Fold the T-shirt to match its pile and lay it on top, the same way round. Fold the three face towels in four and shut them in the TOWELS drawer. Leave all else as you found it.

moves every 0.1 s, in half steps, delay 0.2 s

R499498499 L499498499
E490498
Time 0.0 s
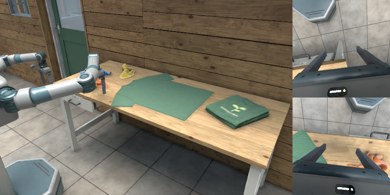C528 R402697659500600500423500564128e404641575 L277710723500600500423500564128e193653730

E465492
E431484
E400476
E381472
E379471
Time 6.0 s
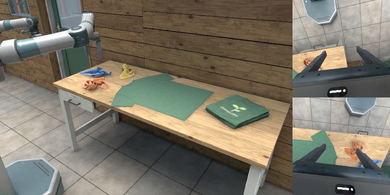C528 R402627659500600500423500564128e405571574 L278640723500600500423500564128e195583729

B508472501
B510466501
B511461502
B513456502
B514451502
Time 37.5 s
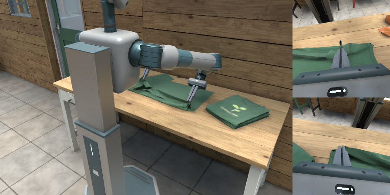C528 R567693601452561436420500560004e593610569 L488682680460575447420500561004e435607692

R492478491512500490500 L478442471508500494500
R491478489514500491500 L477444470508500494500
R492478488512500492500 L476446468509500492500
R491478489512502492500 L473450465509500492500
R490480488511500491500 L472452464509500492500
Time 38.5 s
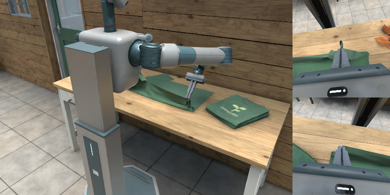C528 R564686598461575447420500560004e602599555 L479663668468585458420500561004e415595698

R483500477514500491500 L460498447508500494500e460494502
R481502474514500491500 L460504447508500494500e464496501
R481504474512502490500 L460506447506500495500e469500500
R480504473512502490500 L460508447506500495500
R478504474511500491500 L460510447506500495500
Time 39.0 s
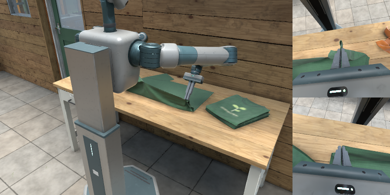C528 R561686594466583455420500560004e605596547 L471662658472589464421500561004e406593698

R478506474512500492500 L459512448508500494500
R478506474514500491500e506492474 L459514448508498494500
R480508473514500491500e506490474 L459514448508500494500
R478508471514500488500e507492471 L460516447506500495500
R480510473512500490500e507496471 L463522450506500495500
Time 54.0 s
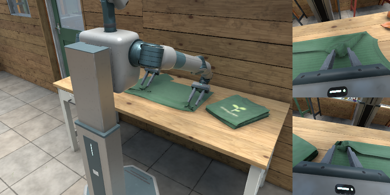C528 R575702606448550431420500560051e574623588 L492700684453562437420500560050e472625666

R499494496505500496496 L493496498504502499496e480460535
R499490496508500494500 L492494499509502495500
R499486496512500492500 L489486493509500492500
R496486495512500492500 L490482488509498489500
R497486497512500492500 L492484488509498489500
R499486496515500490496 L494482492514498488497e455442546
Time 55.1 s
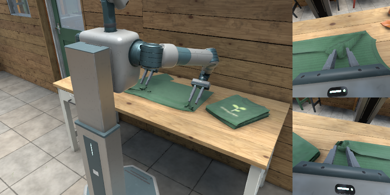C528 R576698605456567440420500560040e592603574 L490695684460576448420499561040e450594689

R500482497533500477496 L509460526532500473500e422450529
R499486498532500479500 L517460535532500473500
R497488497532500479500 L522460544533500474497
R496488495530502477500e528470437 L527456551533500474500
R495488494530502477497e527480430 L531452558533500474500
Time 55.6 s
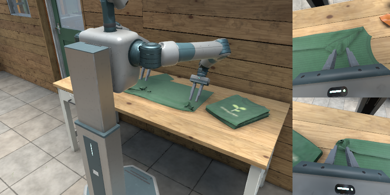C528 R576694605468584457420500560036e600588561 L491687689475591467421500561038e435582695

R494488492530500477500 L534450565533500474500
R494486492532500479500 L537446571533500474500
R494486492532500479500 L540444576533500474500
R494488492529500481500 L537448571529500475500
R493490495520500486500 L527462551521500482500
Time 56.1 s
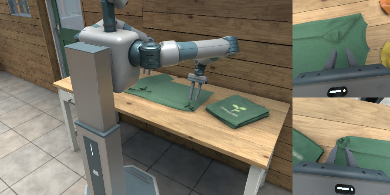C528 R575692604482596476420500560033e605583548 L498678702491599489420500561037e428571696

R495494497510500494497
hold
hold
hold
hold
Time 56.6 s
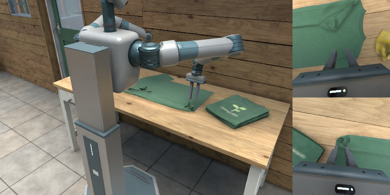C528 R575691603489599487420500560030e606581543 L502672710500600500420500561037e425568696

hold
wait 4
R498498501 L500498500
R500500503 L500500500
hold
L500500500
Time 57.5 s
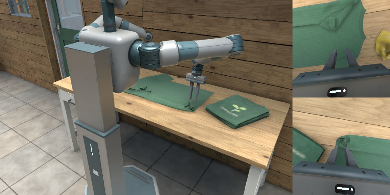C528 R575691603489599487420499560030e606581543 L502672710500600500420500561037e425568696

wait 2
R499498498
hold
R497498500502494499500
R492500499503482497500
R484502500506468498497
R482504500507460499500
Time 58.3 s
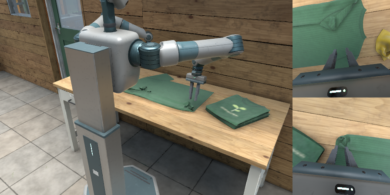C528 R575692604490599487419499559030e606581543 L502673710500600500420500561037e426569696

R480506501507456499500e496500517
R480506501509454498500
R480506501509454498495
R482506500509454498500
R482506500509454498500
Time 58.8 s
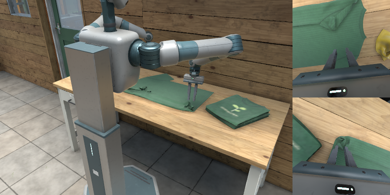C528 R572693604494599489406498535021e606581545 L502673710500600500420500561037e426568696

R482506500507454499500
R483508501507454499496e500516503
R483508501509454498500 Le509500498
R483508501509454498500
R484506500509454498500
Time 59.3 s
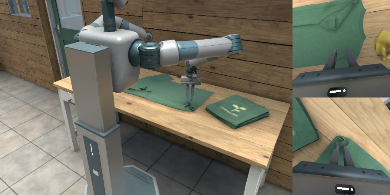C528 R569694604498600493400498503018e606583546 L502673710500600500420500561037e426569696

R486508502507454499497
R486508502507454499500
R486510502507454499500e500522497 Le506508500
R483512501504454499500e500532497
R482516500503454500500
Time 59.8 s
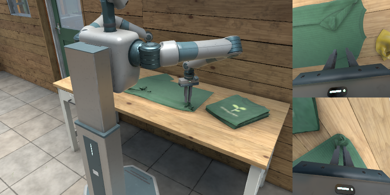C528 R566696605500600498404500472015e606584546 L502673710500600500420500561037e426568696

R480520498500454500500
R480520501500454500500
R480520501500452500500
R484520500500452500497
R487520500500452500500
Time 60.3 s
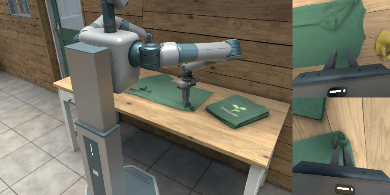C528 R562700605500600500418500443015e605589547 L502673710500600500420500561037e426569696

R493522495500458500500
R502528490500468500500e499528496
R510528487502480499500e501534483
R510520487e503530479
hold
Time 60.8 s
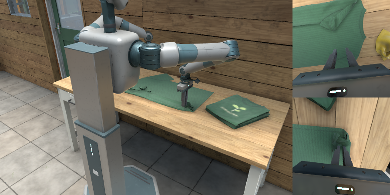C528 R561705605500600500438500422012e605592548 L502673710500600500420500561037e426568696

R502504496
R499500498500500500500
hold
hold
R509498492
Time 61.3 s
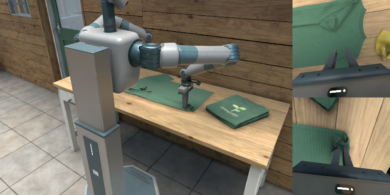C528 R562707604501600500440500420012e605594546 L502673710500600500420500561037e426568696

R521498485
R530500477
R533500474
R533500474
R533498474
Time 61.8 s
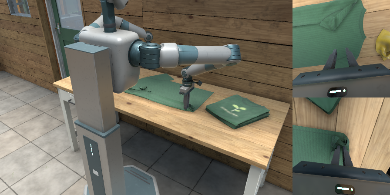C528 R565707602500600500440500420012e606594542 L502673710500600500420500561037e426568696

R535498473
R535498473
R535498473
R533498474
R535498476e504512458
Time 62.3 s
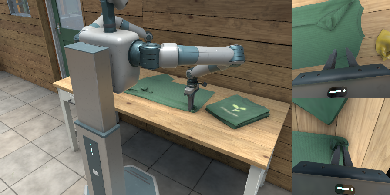C528 R572707597500600500440500420012e608592534 L502673710500600500420500561037e426568696

R534498479e504512458
R534494482
R532488489
R527478498
R521468506
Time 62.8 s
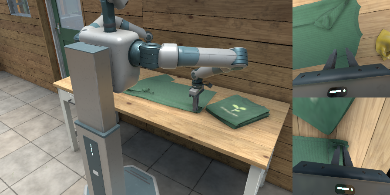C528 R580707593500600500440500420012e608593526 L502673710500600500420500561037e426568696

R517464511
R516462513
R516464516
R517466520
R516472525
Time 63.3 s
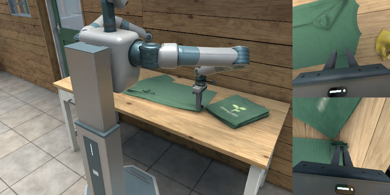C528 R584701594500600500440500420012e609590525 L502673710500600500420500561037e426568696

R515474530
R513478534
R513478537
R513480537
R513482537
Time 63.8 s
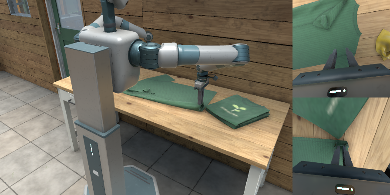C528 R587696600500600500439500420012e609588528 L502673710500600500420500561037e426568696

R513484537e497488534
R513484537
R511484538
R511482538
R511484538
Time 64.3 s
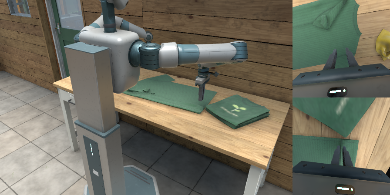C528 R590693607500600500440500420012e608586534 L502673710500600500420500561037e426569696

R511486535
R508490525
hold
hold
hold
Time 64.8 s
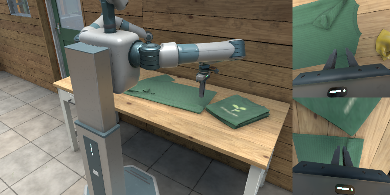C528 R593691614500600500440500420012e607585539 L502673710500600500420500561037e426569696

hold
B503500500
B512500500
B523500500
B533500499
R502502506 B539500499
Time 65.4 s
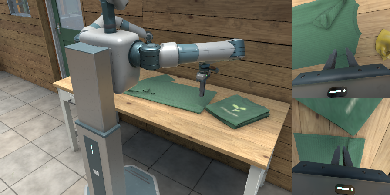C528 R594690616501600501440501420012e610585543 L504672712501600501420500561037e429569700

B540500500
B535500500
B526500500
B514500500
hold
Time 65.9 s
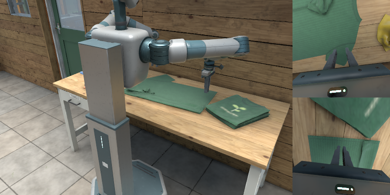C528 R607691633500600500439500420012e622585557 L517673729500600500421500561037e440569715

hold
hold
hold
hold
hold
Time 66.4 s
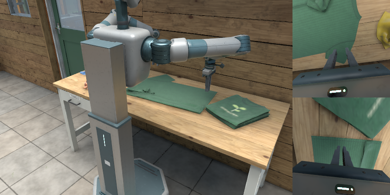C528 R607690633501600500439501420012e622585558 L517672729501600501421500561037e441569715

hold
hold
R506500508500500500503 L504508502500516500500
R514506520500498500504 L514520507500530500497
R522510529 L520530512500542500500
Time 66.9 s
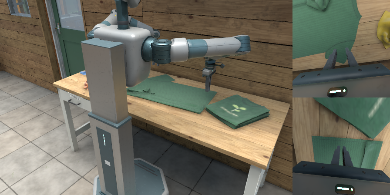C528 R608690634501600500439500420013e622585558 L518673730500600500421500561037e441569715

R524512532 L524532513500546500500
R524510532500498500500 L524530513500548500500
R523508530502498499503 L523530512502550499500
R523508530502498499500 L523530512502550499500e536532493
R523510530502498499500 L523530512502550499500e539536493
